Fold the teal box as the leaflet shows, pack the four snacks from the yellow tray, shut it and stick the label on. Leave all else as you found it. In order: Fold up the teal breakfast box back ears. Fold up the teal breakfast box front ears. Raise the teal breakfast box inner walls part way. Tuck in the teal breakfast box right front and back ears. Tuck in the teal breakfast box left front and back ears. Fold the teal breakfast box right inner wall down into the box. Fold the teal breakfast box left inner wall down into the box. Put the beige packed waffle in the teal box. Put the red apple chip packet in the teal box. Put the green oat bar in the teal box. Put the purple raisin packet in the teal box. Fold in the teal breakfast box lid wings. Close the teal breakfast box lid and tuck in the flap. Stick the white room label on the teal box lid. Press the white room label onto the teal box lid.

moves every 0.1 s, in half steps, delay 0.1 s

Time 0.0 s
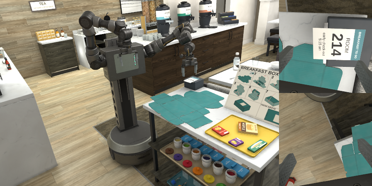C524 R472604626500600500590500543110e405519641 L589645651500600500590500543110e594563711

hold
R500496500 L500496500
R500488500e500488500 L500488500e500488500
R500476500e500474500 L500474500e500474500
R500462500e501462498 L500462500e500462500
R497452501e499456502 L497452501e500456500
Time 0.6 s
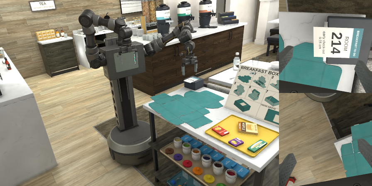C524 R472601626500600500590500543110e405517641 L589641651500600500590500543110e593560711

R499442502e498452506 L498444499e497450501
R500448500e499454504 L500448500e497452501
R500456500e500458500 L500454500e500456500
R498458499e500458500 L500458500e500458500
R500460500e500458500 L500460500e500458500
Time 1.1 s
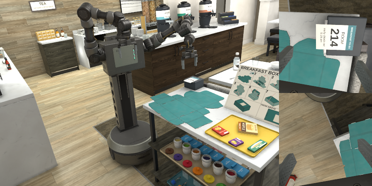C524 R472588626500600500590500543110e404505642 L588628651500600500590500543110e593548711

R500458500e500458500 L499458502e500458500
R500460500e501458498 L499458502e500458500
R498458499e500458500 L500458500e500458500
R498458499e500458500 L500458500e500458500
R500458500e500458500 L500458500e500458500
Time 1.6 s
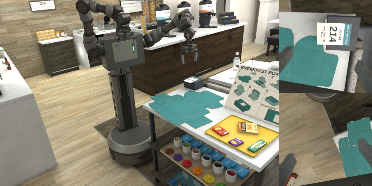C524 R471577626500600500590500543110e404495642 L589617651500600500590500543110e593537711

R499460502e500458500 L500458500e500460500
R499458502e500458500 L500458500e500458500
R500460500e501458498 L500460500e500460500
R500458500e501458498 L500460500e500458500
R500460500e501458498 L500460500e502460501
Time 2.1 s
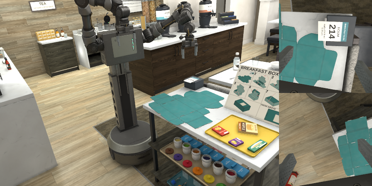C524 R472566626500600500590500543110e404484642 L589607651500600500590500543110e593527711

R500468500e502460494 L498468499e503462499
R500480500e502470494 L498480499e503474499
L500492500
hold
hold
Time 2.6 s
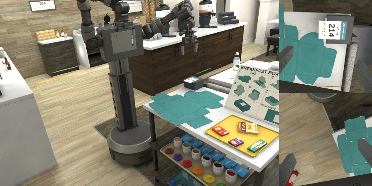C524 R472561626500600500590500543110e405476641 L588601651500600500590500543110e594519711

hold
hold
R495514496500518500460e496510473 L490504499500518500460
R491530490500536500460e497520454 L480512497500536500460
R487546483500554500460 L470520494500554500460
R484554478500566500460 L465524492500566500460
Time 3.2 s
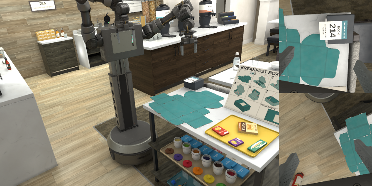C524 R471564626500600500595500531092e404478636 L587602651500600500595500531099e593519710

R484558480500572500460 L462526493500572500460
R486556480500574500460 L461526495500572500460e493498478
R485558482500574500460 L460526495500574500460e491496478
R486558480500572500466 L462526493500572500460e495502477
R484560480500572500500 L462526493500572500460e503520478
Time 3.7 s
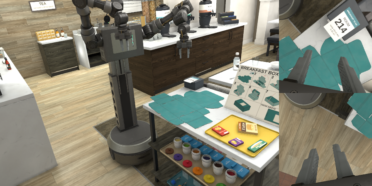C524 R467578620500600500595500470020e405485624 L577609649500600500595500470040e592519705

R484558480500574500500 L462526493500574500500e503522478
R486560480498574499500 L462526493500574500500e500516477
R486556480498572499500 L462524493500572500500e494506475
R483558481500572500500 L461526495500572500500e491504471
R484558480500574500500 L461528495500574500500e495516471
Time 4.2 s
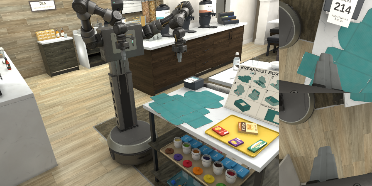C524 R464594615500600500558500418000e407493613 L568616647500600500557500418000e592523699

R484560480500574500500 L462526493499574502500e499526472
R486558480500574500500 L462526493499572502500
R486558480500572500500e507538468 L464526494500572500500
R486558480500572500500e501548460 L461526495500572500500
R484558480498574499500e495560454 L461526495500572500500
